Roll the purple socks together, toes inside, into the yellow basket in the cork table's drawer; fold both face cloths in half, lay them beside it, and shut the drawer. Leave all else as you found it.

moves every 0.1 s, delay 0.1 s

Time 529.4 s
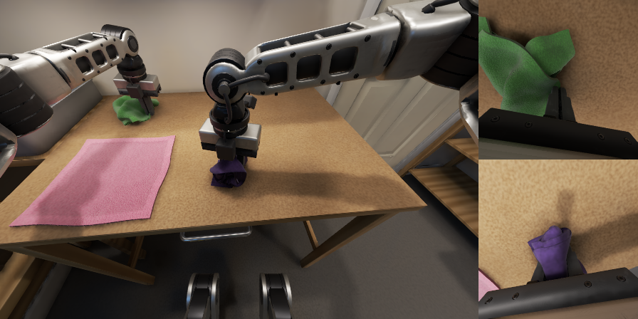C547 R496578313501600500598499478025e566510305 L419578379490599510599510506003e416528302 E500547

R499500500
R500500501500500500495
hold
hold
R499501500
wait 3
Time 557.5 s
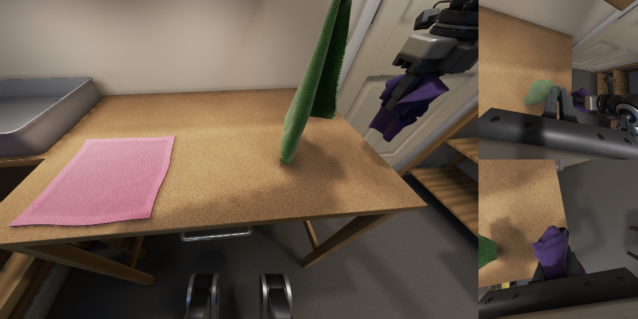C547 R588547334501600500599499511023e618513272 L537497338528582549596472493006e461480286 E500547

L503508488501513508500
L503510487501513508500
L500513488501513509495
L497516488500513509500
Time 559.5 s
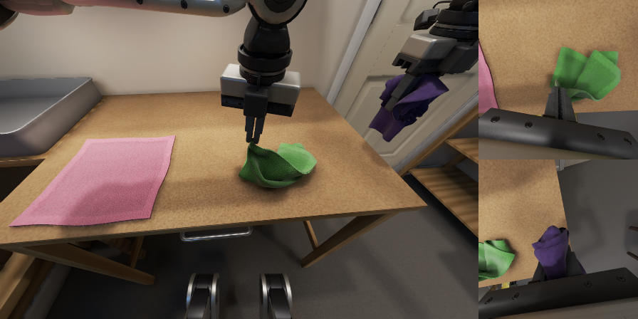C547 R588547334501600500599499511023e618513272 L506556314496600507598506481004e437497299 E500547

L471523487498491506500
L471522487499491506500
L471521486499491507500
L471520486498491507500e488501498
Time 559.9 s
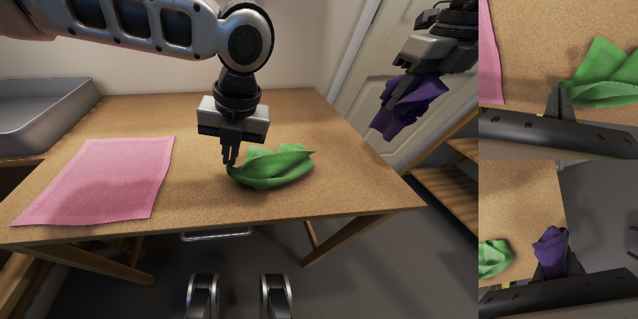C547 R588547334501600500599499511023e618513272 L493566308487599503599513494004e430499299 E500547

L471521487498491506500
L473519488499492506531
L483513492499495504500
hold
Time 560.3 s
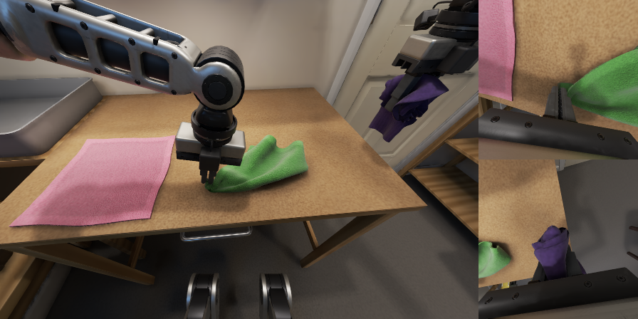C547 R588547334501600500599499511023e619514272 L481575303478597499597522506004e425501298 E500547

hold
hold
hold
hold
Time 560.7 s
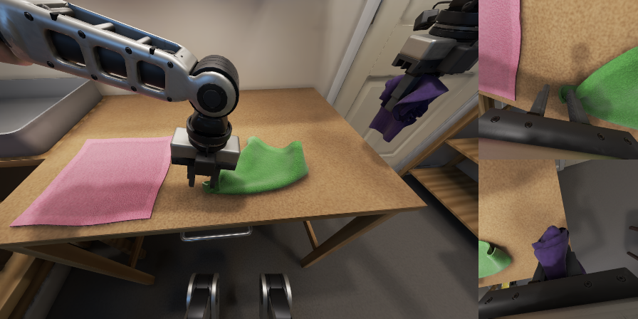C547 R588547334501600500599499511023e619514272 L479576302476597498597524508034e424501298 E500547

hold
L501501500
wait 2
L499492500500500499500
L496480499500500497500
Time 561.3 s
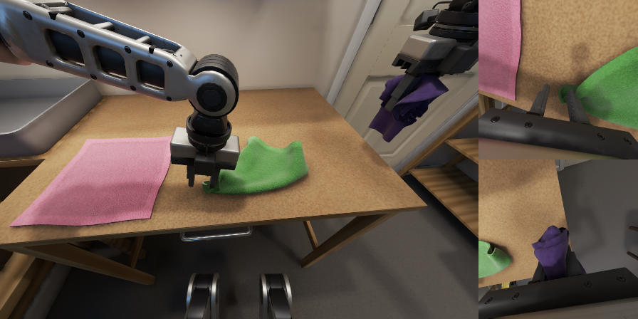C547 R588547334501600500599499511023e619514272 L479576302476597498597524507034e424501298 E500547

L497469499501500494500
L502464500501500490500
L508461501501500487500e479489484
L511459502501500485500
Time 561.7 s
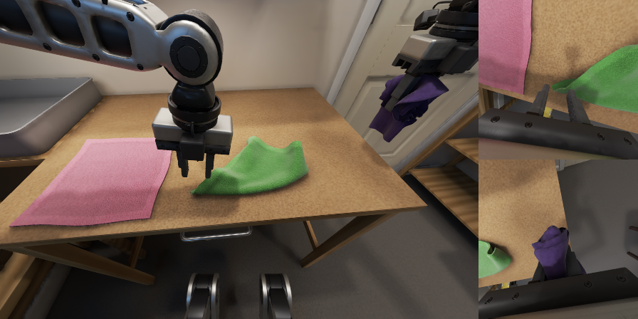C547 R588547334501600500599499511023e618514272 L479564302485599499599515508035e417498293 E500547

L510470501501500488500
L504487501
hold
L500501500
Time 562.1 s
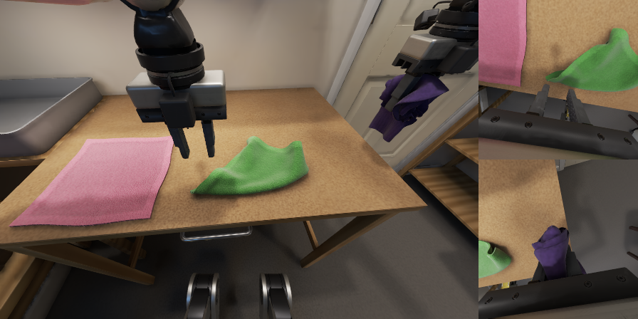C547 R588547334501600500599499511023e619514272 L482552302501600500600499508035e411495288 E500547

hold
hold
hold
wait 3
L509502510500515499503
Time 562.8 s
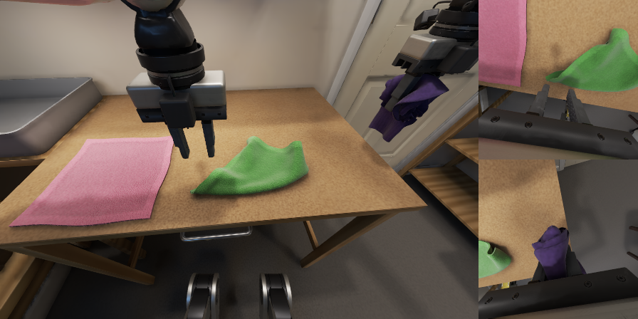C547 R588547334501600500599499511023e618513272 L482552302500600500600500508035e411495289 E500547

L518505520499529499507
L521506525499535499500
L521506524499536499504e522512516
L520506524499536499500e523511514
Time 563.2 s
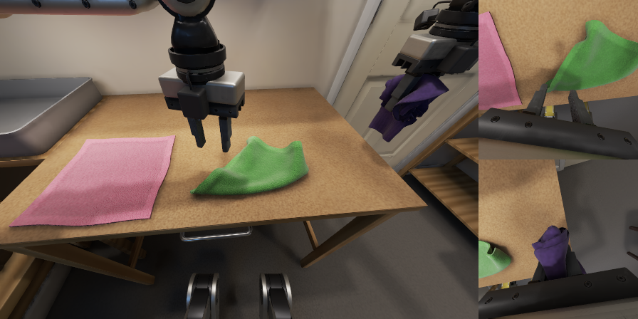C547 R588547334501600500599499511023e619513272 L490555311501600498592498462046e419501296 E500547

L521506524499536499504e523511513
L520506524499536499500
L520506524500535498503
L520506524500535498500
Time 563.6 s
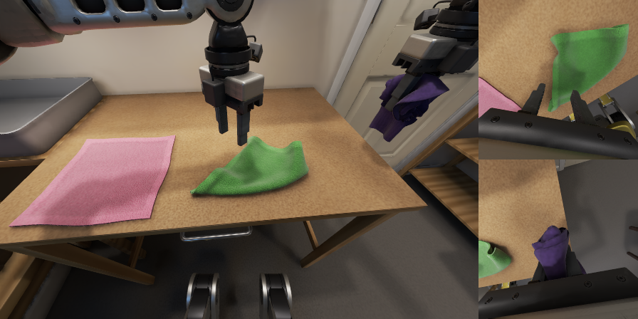C547 R588547334501600500599499511023e618513272 L498557320501600495566496425053e427504300 E500547

L521505524499536499504
L521506524499536499500
L520506524499536499504e531508504
L520506524500536499500e532507502
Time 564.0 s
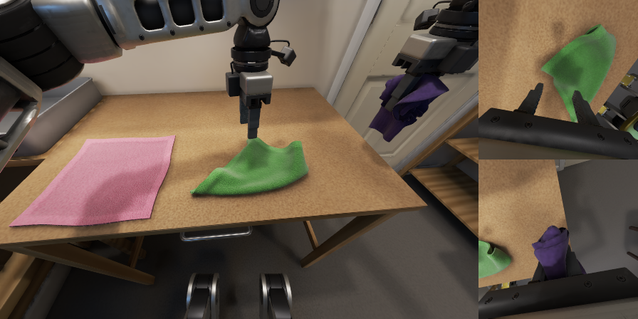C547 R588547334501600500599499511023e618513272 L506559331500600493519493402061e439511304 E500547

L519505522500534499500e533507501
L512504514500521499500
hold
hold
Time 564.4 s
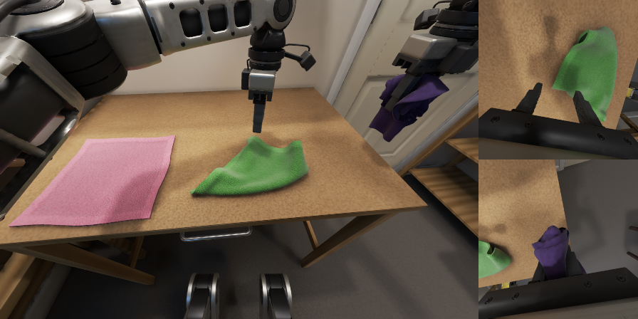C547 R588547334501600500599499511023e618513272 L512561338498600492481492402061e452513305 E500547

L500500500500500500500
L500500500
hold
hold
L499514501500500500497
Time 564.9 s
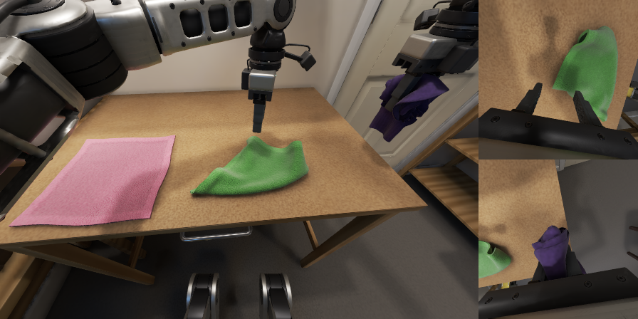C547 R588547334501600500599499511023e618513272 L512561338499600492481492402061e452513305 E500547

L498528501500500500496
L498533501
L499528501
L499523500
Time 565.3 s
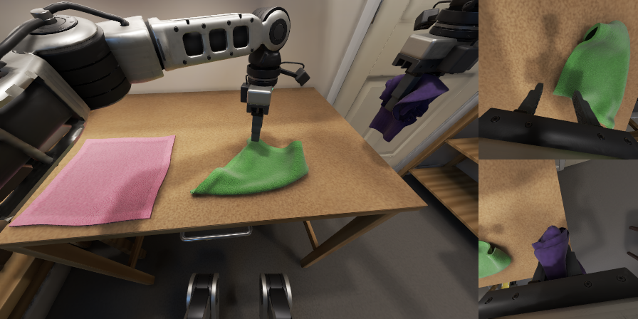C547 R588547334501600500599499511023e618513272 L512570339499600492481492402057e451518306 E500547

L499519500
L500511500
L500504500500500500477
L500500497
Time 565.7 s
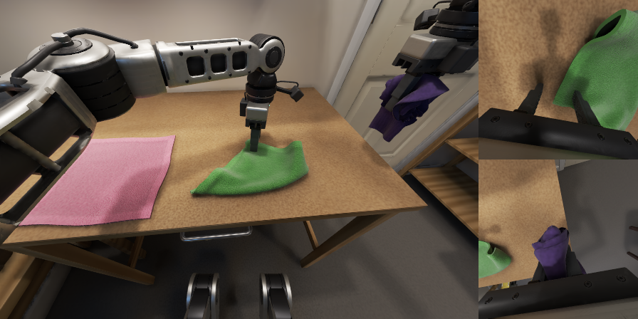C547 R588547334501600500599499511023e618513272 L511578339498600492481492402057e450523307 E500547

L499500495501500500462e496495500
L499500494
L499501495500500500493
L499502496499500500493
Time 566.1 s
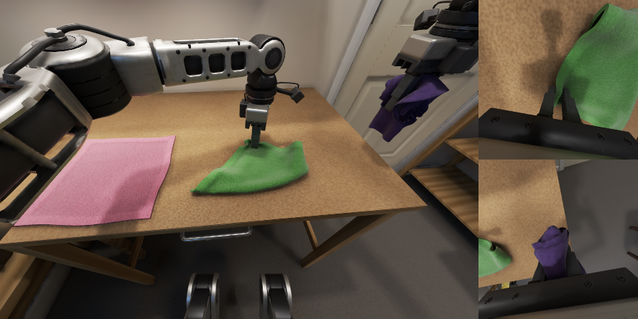C547 R588547334501600500599499511023e618514272 L511578337498600493481493402007e448521307 E500547

L499501497
L499501497500500500500
hold
L500502499
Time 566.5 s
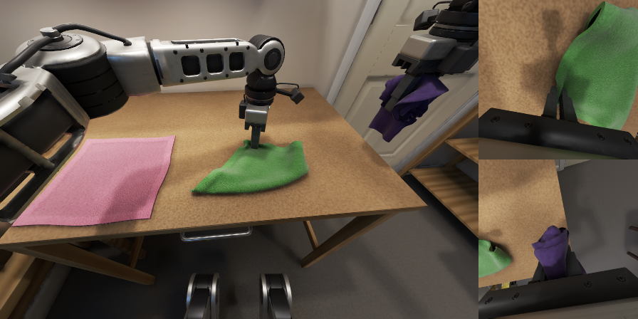C547 R588547334501600500599499511023e618514272 L511578336499600493481493402007e448521307 E500547

hold
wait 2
L500499498500499500500
L503488495502495500500
L505476492503490499500
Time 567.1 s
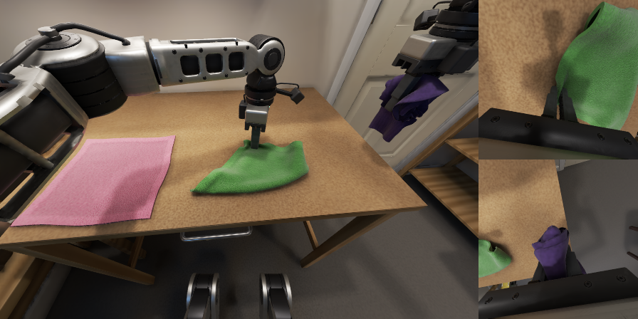C547 R588547334501600500599499511023e618514272 L511577336499600493482493402007e447521307 E500547

L506472491504487499500
L506476491504486500500
L508480489503482500500
L509482486501477500500e504484496
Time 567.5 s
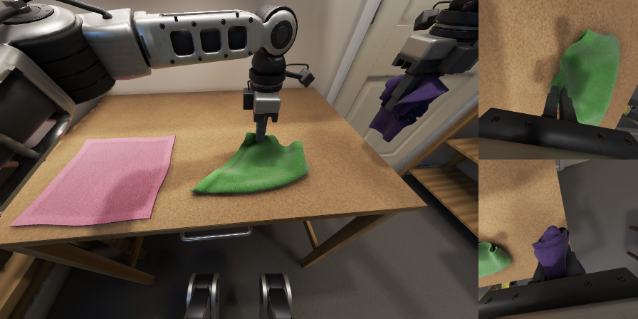C547 R588547334501600500599499511023e618514272 L514567332500600499502499400006e447515306 E500547

L510485484500475500500e506485496
L511487483499475500500e507488496
L511490483499474500500e506490496
L510493484500474500500
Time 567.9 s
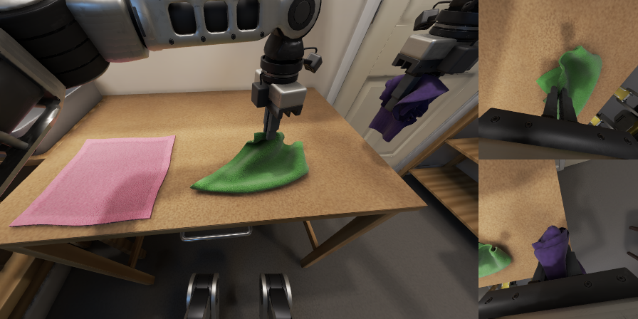C547 R588547334501600500599499511023e618513272 L518560325500600499537499407006e449509304 E500547

L510497484500475500500
L510499484500475500500
L510502484500474500500
L510505484500474500500
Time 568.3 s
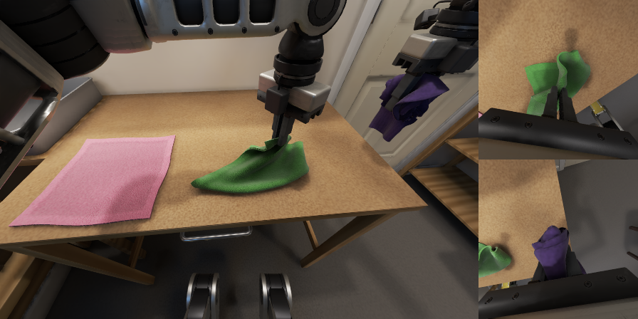C547 R588547334501600500599499511023e618513272 L523559318500600500569500427006e452506303 E500547

L510508484500475500500e507495497
L510510483500475500500e508494497
L510512483500474500500
L510514484500475499500
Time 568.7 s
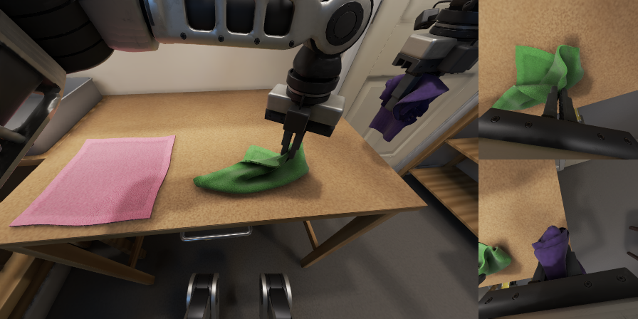C547 R588547334501600500599499511023e618514272 L527563311500600500591500458006e455504302 E500547

L508516487500479499500
L507517489499483500500
L506519490499486500500
L506520491500488500526
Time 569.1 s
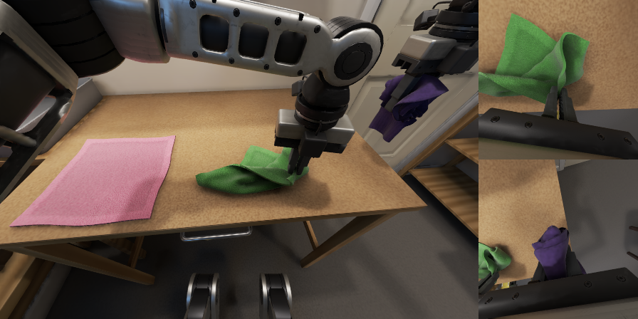C547 R588548334501600500599499511023e618514272 L530570306500600500599500486006e458505302 E500547

L504513494501493500500
hold
hold
hold
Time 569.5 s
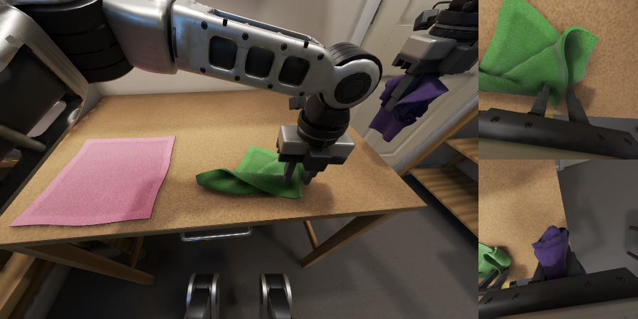C547 R588547334501600500599499511023e619514272 L532575304500600501600500495032e461507302 E500547

hold
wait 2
L498484501e497490497
L495468501e493483495
L485460502e482480495
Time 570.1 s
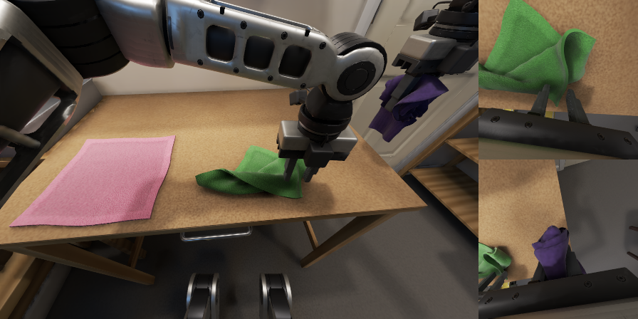C547 R588548334501600500599499511023e618514272 L531570304501600501600500495032e460505301 E500547

L474462503e472482496
L465462504e465482495
L464466504
L477479503
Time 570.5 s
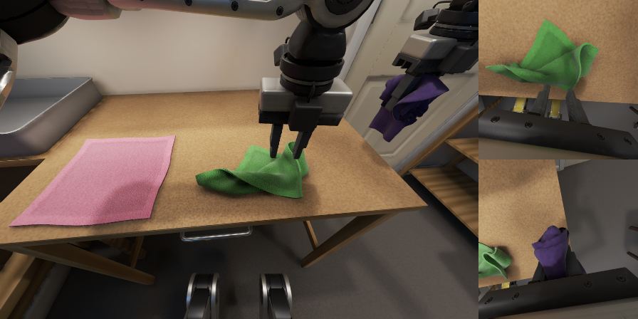C547 R588547334501600500599499511023e618513272 L520553305501600501600499494032e449497299 E500547

L492493501
hold
hold
hold
hold
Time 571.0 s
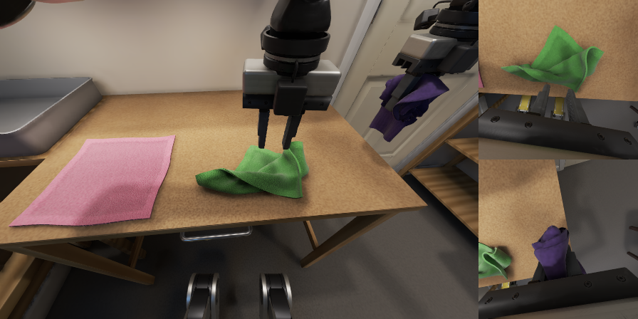C547 R588547334501600500599499511023e618513272 L516550305501600501600499494032e444495298 E500547

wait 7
B499500500
B498500501
B496500501
B495500501
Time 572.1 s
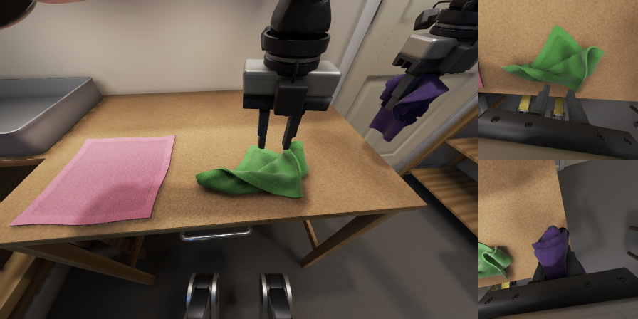C547 R588547334501600500599499511023e618513272 L516550305500600501600500494032e444495298 E500547

B494500501
B493500502
B492500502
B491500502
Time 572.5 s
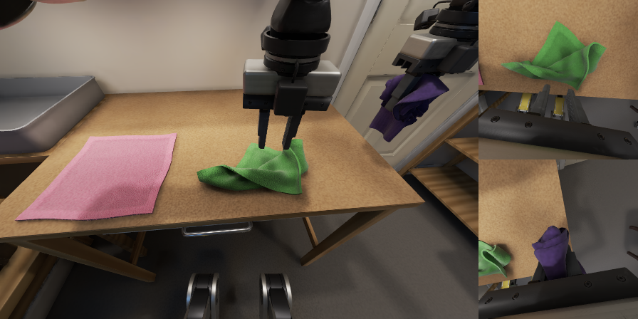C547 R588547334501600500599499511023e618513272 L516550305500600501600500494032e444495298 E500547

B490500502
B489500502
B489500502
B490500502
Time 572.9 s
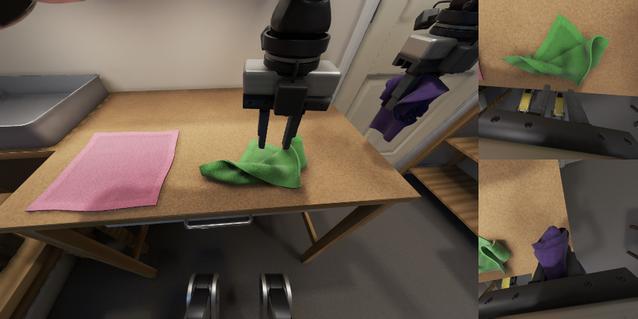C547 R588547334501600500599499511023e618513272 L516550305500600501600500494032e444495298 E500547

B490500502
B490500502
B490500502
B491500502
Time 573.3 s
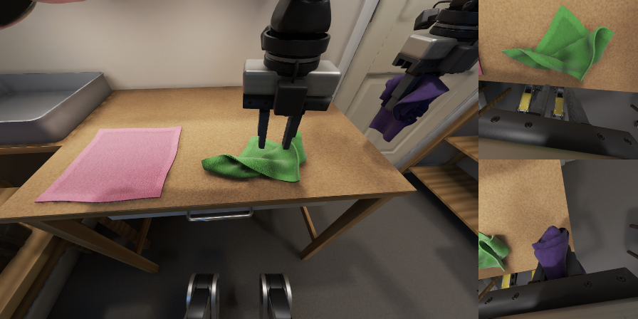C547 R588547334501600500599499511023e618513272 L516550305500600501600500494032e444495298 E500547

B492500502
B493500501
B494500501
B495500501
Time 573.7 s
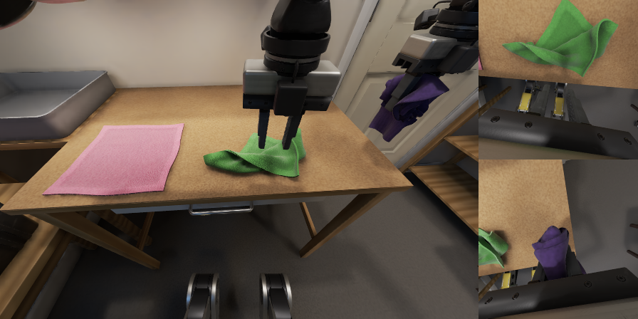C547 R588547334501600500599499511023e618513272 L516550305501600501600500494032e444495298 E500547

hold
B498500501
hold
hold
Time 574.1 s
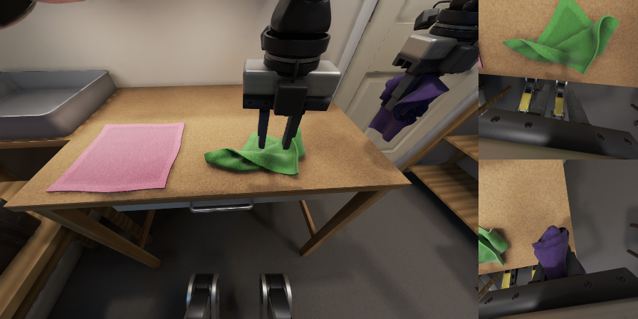C547 R588547334501600500599499511023e618513272 L516550305500600501600500494032e444495298 E500547

B498500500
B496500500
B494500501
B493500502
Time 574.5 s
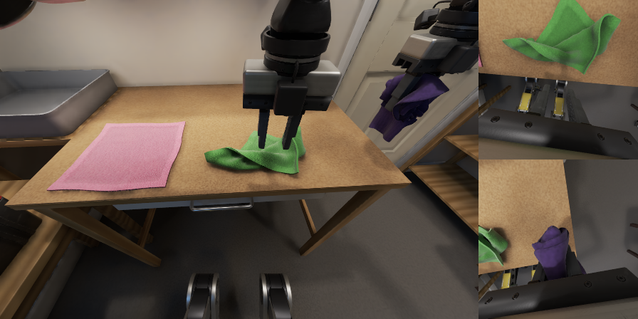C547 R588547334501600500599499511023e618513272 L516550305500600501600500494032e444495298 E500547

B492500502
B492500502
B491500502
B490500502
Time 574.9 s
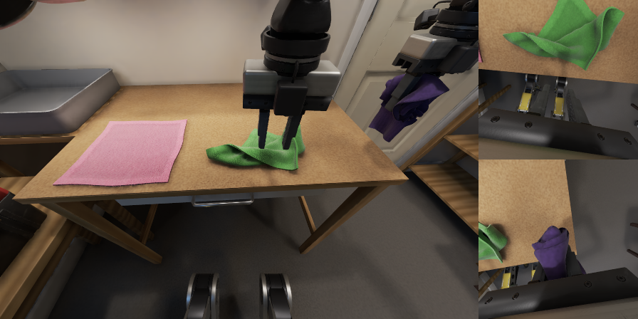C547 R588547334501600500599499511023e618513272 L516550305500600501600500494032e444495298 E500547

B489500502
B489500502
B490500502
B490500502
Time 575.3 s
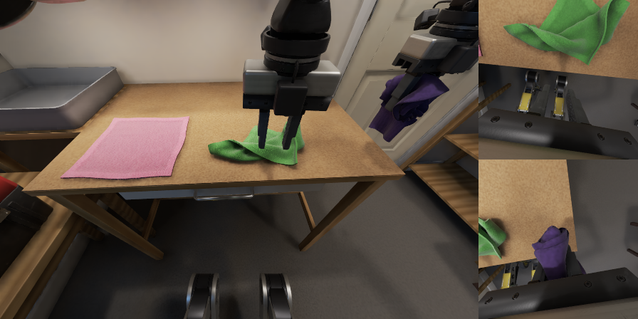C547 R588547334501600500599499511023e618513272 L516550305500600501600500494032e444495298 E500547

B490500502
B491500502
B492500502
B492500502
